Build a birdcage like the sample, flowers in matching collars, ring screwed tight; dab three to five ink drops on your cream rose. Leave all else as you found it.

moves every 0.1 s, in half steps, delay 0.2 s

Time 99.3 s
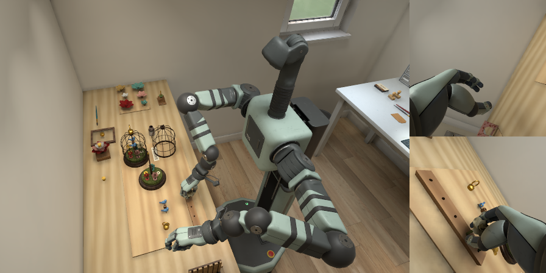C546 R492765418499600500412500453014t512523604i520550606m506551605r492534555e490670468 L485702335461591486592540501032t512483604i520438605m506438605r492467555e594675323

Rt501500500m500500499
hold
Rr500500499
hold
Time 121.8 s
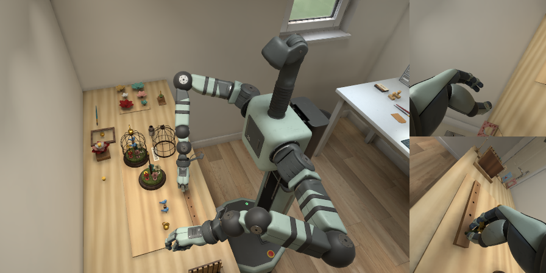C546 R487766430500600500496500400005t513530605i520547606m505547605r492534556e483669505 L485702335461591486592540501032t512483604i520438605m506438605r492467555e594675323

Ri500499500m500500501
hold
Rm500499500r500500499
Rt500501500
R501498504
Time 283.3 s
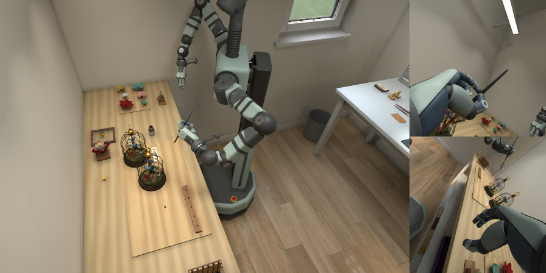C546 R475739599499600493488493401037t513515604i520564605m505565605r492534555e504637659 L486697468487503599588547510000t515470590i516455592m505462554r492464548e566674443

L505498503
hold
hold
B500500499
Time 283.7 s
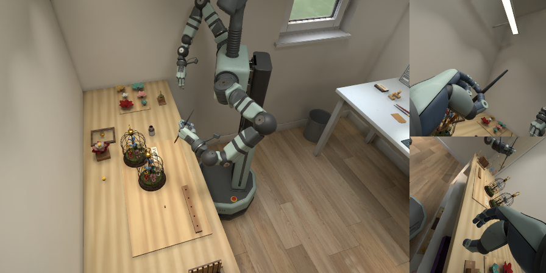C546 R475739599499600493488493401037t513515604i520564605m505565605r492534555e504637659 L486697469487503599588547510000t515470590i516455592m505462554r492464548e566674443

B501499492
B502497478
B503495463
B505493449
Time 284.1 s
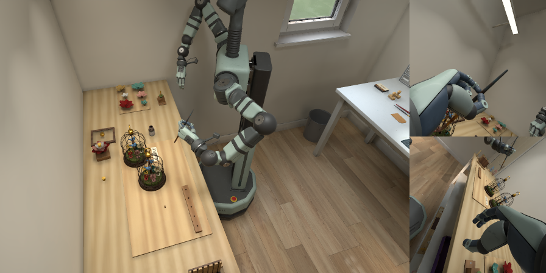C546 R475739600499600493488493401037t513515604i520564605m505565605r492534555e504637659 L485697469488503599588547509000t515470590i516455592m505462554r492464548e565674443

B506491439
B506490433
B506490430
B506490430
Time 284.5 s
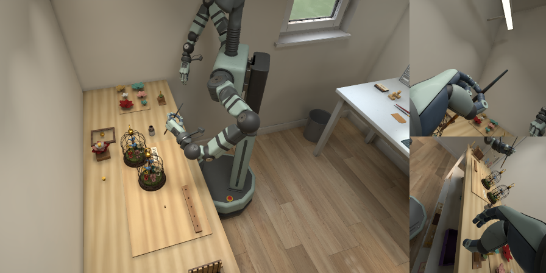C546 R480739614498600493473493404037t513515604i520564605m505565605r492534555e518637669 L471697483502503600588547497000t515470590i516455592m505462554r492464548e546673446

B506491434
B505492442
B504494453
B503495467
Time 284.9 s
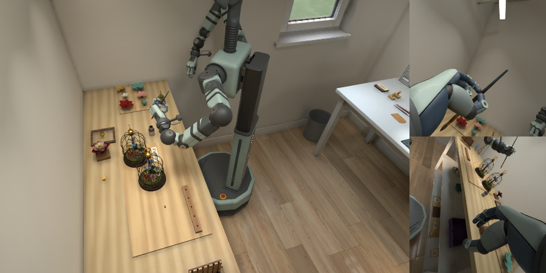C546 R491739633497600494454493411037t513515604i520564605m505565605r492534555e539637679 L455697507523503597586547478000t515470590i516455592m505462554r492464548e521674455

B502497482
B501499491
B502499486
B504498472
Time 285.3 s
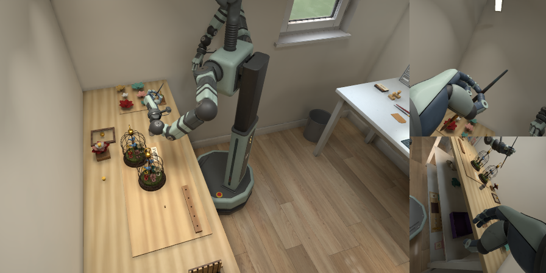C546 R498739642496600494445493417037t513515604i520564605m505565605r492534555e550637682 L449697520533504594583547469000t515470590i516455592m505462554r492464548e508674461

B506497456
B508495444
B510494436
B511494431
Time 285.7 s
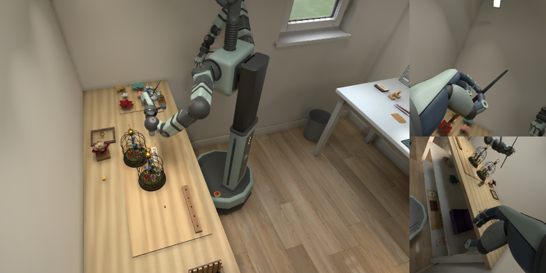C546 R503739646496600495438493421037t513515604i520564605m505565605r492534555e558637683 L444697529540503591580547463000t515470590i516455592m505462554r492464548e499674466

B510494429
B510494431
B509495438
B508495448
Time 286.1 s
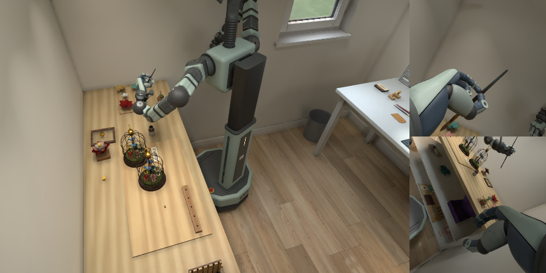C546 R517739660495600496424493436037t513515604i520564605m505565605r492534555e579637684 L436697557558503581571547447000t515470590i516455592m505462554r492464548e476674484

B506496460
B504498474
hold
hold
